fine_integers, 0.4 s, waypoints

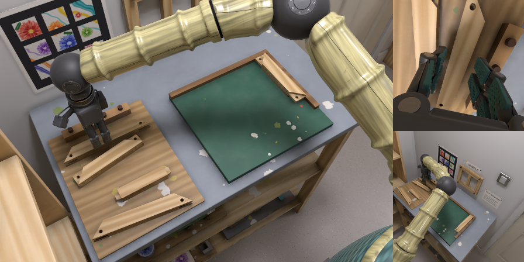R 807 158 72, -1 0 -100, 99 -17 -1, 47. Base. Camera 232 304 890, 41 -36 -84, -66 -75 0
80730,15794,7168,-23994,-20232,68,4724,0,0,0

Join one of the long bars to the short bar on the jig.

80968,16102,4292,-24029,-20092,-35,4725,3,0,-5
